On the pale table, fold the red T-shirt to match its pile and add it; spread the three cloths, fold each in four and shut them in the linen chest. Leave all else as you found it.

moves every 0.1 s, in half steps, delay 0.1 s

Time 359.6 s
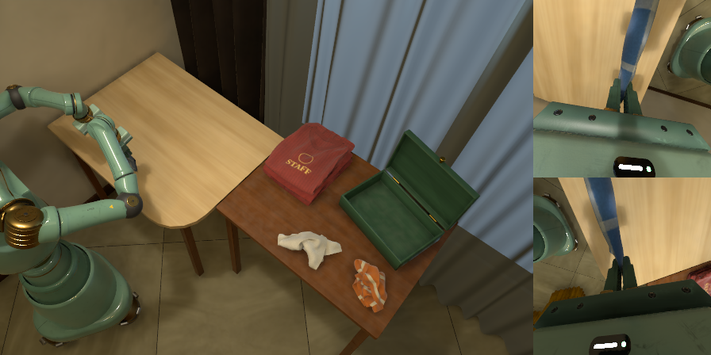C558 R374844497517597517565476572005e393818424 L343843524516597518435525428007e271809539

B515457494
B517450493
B519444493
B520441492
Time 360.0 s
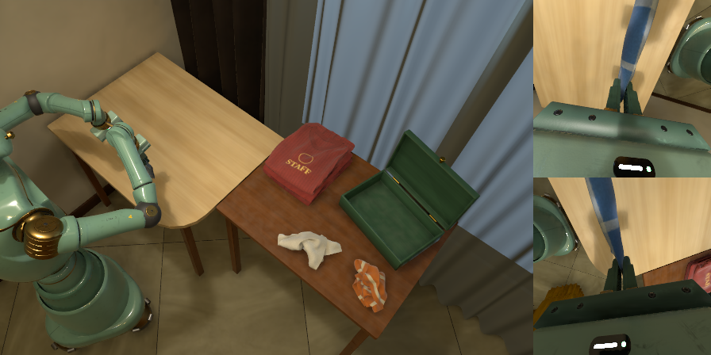C558 R391844488517597517566476571005e408818416 L361843516517597518434524429007e287809532

B522437492
B523434491
B522434491
B523432491
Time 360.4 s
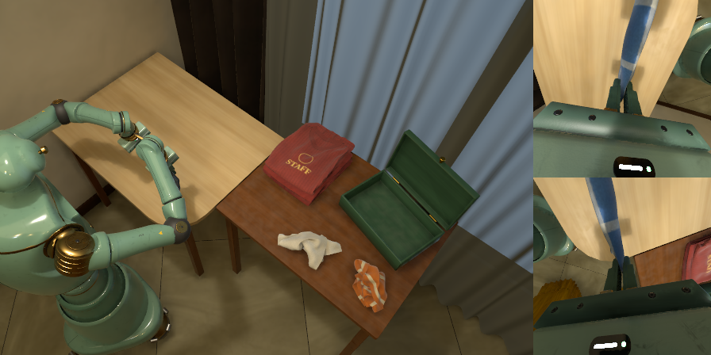C558 R423844472517597516568477569005e440818398 L393843501517597518432524431007e324809518

B524431491
B523433491
B522436491
B521438491
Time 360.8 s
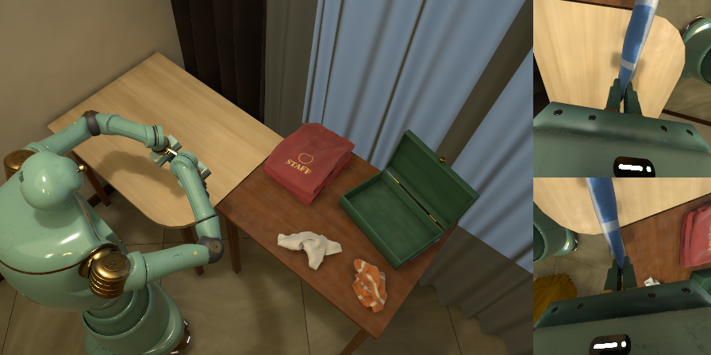C558 R453844455517597516570477567005e468818381 L424843485517597517430524433007e355808504

B519442492
B518446493
B517451493
B516456494
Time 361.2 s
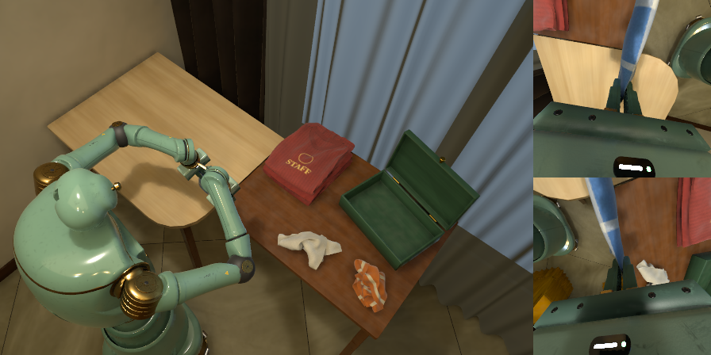C558 R475844442518597516571477566005e485818370 L447843472518597517429524434007e374808495

B513463495
B510470496
B508477497
R496496502500500500500 B506484498
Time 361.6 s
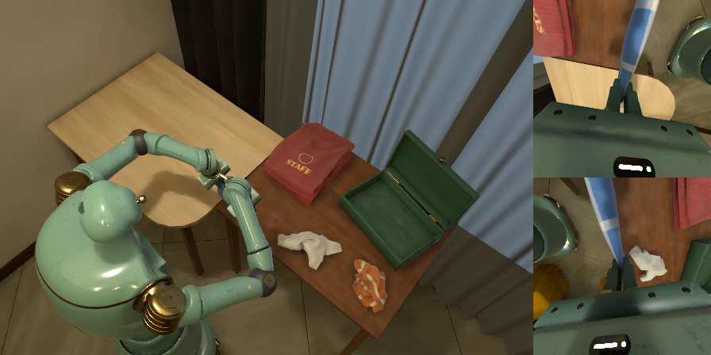C558 R492844431518597515573477565005e503818358 L465843462518597517427524436007e394808485

B503492499
hold
B501499500
B503498499
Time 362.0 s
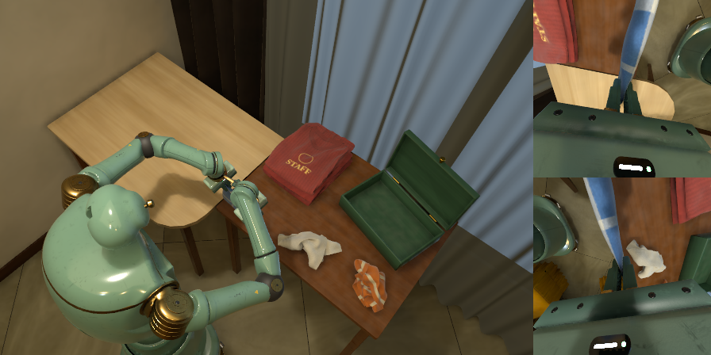C558 R495844430518597515573477565005e505818357 L468843461518597516427524436007e396808484

B505497499
R502502498 B506496499
B508495499
B509495498
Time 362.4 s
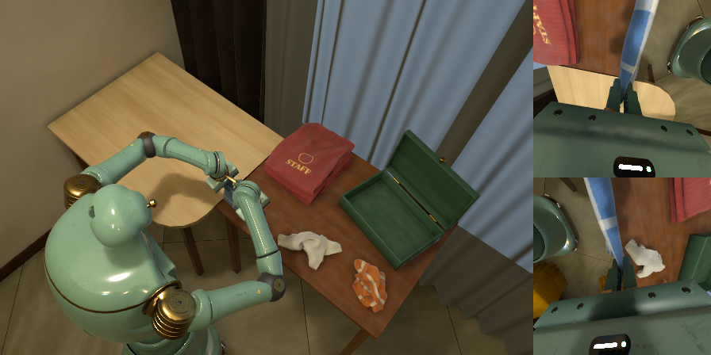C558 R498844430518597515573477564005e508818357 L471843461518597516427524436007e400809484

B511493498
B512492498
B514491497
B515490497
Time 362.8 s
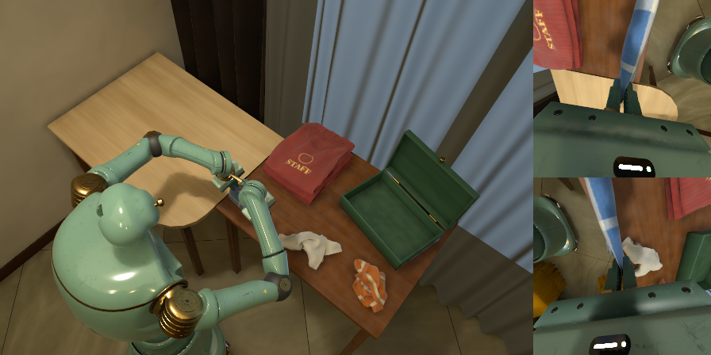C558 R505844430518597515573477564005e514818357 L477843461518597516427524436007e407809485

B516489497
B517489497
B519488496
B520487496
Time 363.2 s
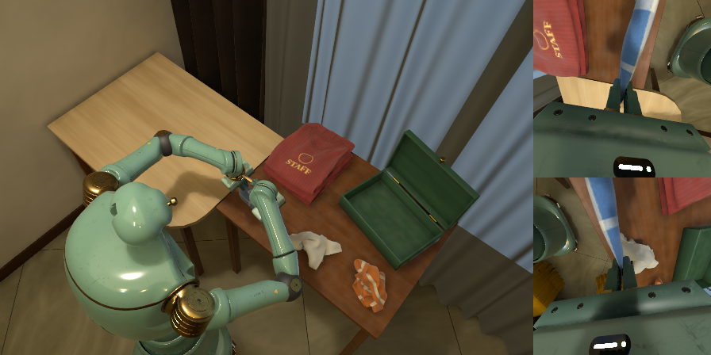C558 R512844430518597515574477563005e520818357 L485843461518597516426524437007e414808486

B521486496
B523485496
B523485496
B524484495
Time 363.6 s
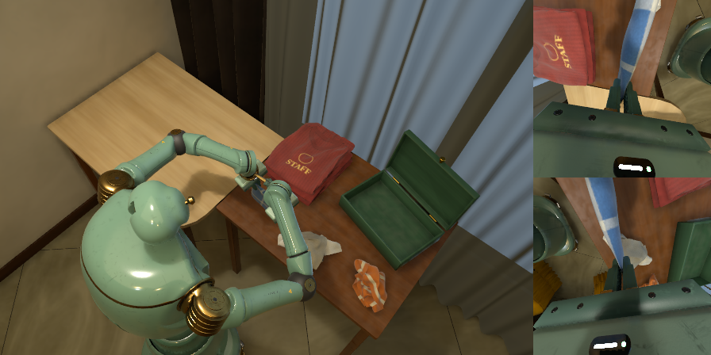C558 R526844430518597515575477562005e534818357 L499843462519597516425524438007e430808487

B524484495
B525483495
B526483495
B527483495
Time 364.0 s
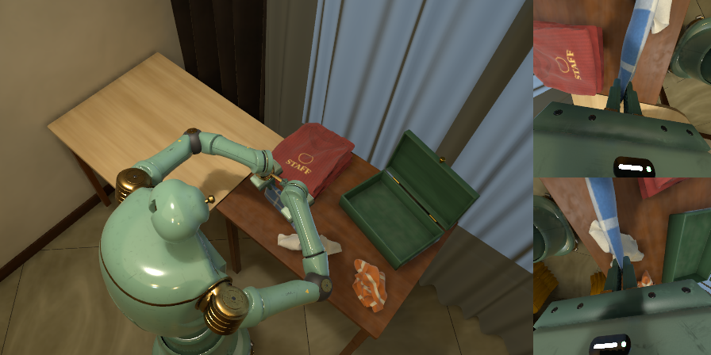C558 R539844429518597514576477561005e547818356 L513843462519597516424524439007e444808489

B527482495
B527482495
B527482495
B527482495
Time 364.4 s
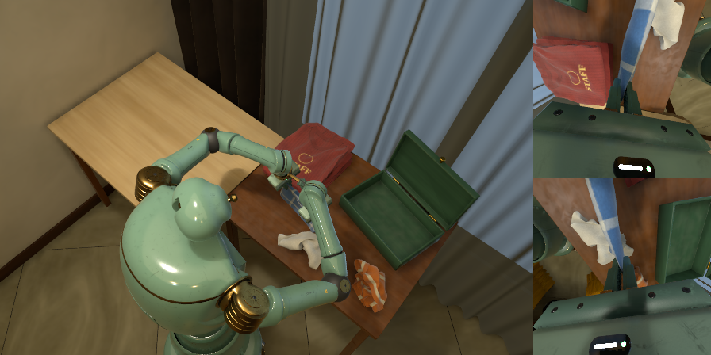C558 R554844429519597514577477560005e561818356 L529843462519597515424524440007e460808490

B528482495
B528482494
B527482494
B527482495
